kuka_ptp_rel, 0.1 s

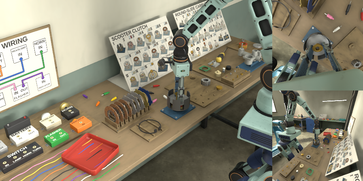R joints 19 25 26 120 -18 38 -24, 439 25 905, 0 0 -100, 70 -71 0, 38. Torso joints 354. Base. Camera -227 1211 1778, 52 -67 -53, -80 -60 -2

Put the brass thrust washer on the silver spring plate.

GRIP(34.6)
